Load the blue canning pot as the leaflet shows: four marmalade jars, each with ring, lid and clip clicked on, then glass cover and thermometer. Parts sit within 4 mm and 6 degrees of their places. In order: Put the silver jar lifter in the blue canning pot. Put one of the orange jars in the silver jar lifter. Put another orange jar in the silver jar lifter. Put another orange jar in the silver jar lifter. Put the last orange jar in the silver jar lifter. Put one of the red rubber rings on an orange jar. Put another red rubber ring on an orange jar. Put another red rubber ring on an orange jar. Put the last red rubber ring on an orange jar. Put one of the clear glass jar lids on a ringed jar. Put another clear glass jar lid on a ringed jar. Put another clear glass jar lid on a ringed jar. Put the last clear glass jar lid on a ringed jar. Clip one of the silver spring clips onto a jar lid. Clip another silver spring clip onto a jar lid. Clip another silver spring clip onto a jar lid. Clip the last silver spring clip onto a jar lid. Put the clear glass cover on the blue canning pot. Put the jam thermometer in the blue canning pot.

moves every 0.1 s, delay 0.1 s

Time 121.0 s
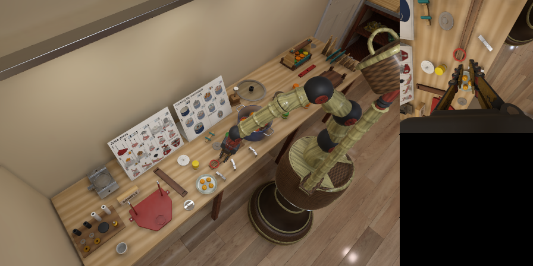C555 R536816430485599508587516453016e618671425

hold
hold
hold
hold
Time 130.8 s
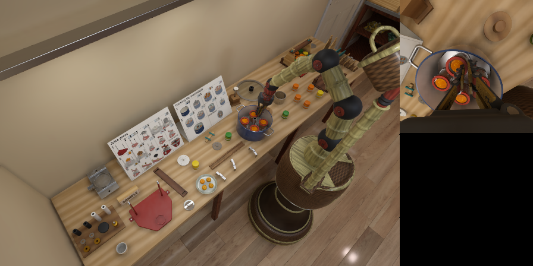C555 R603831527488599501599512491007e642676474

hold
hold
R501498500
hold
hold
R501498499
R501498499500500500510
R501498500500500500509
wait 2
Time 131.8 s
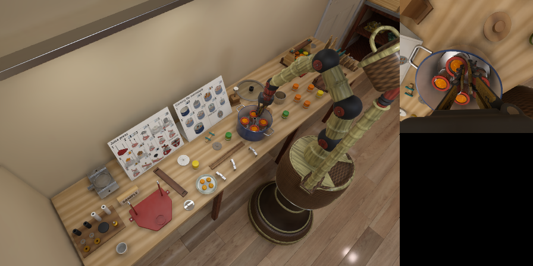C555 R603831527488599501599512491010e642676474

hold
hold
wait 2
R502492499
R503483499
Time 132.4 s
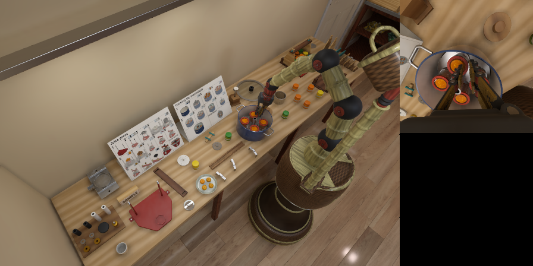C555 R603830527488599500599512491016e642676473

R504468498
R503456497500501500500
R495449491500505500500
R484452483499510499504
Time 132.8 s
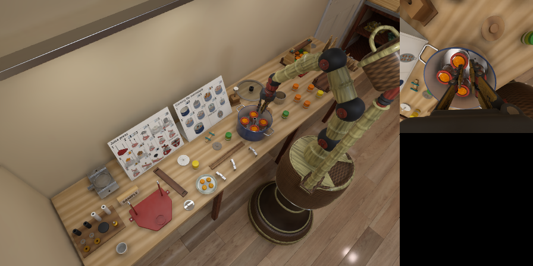C555 R604816526488599501599512489016e648667463

R468467474497519498500
R455484468496527498508
R449495464496530498500
R447498463496530499507
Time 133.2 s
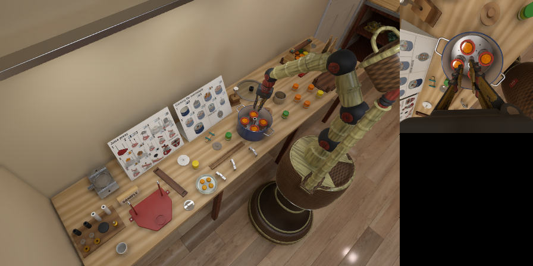C555 R589804515491600502591509459023e643664455

R447498462496529499500
R448499462497529499503
R448500462497530499500
R448504462497530499504
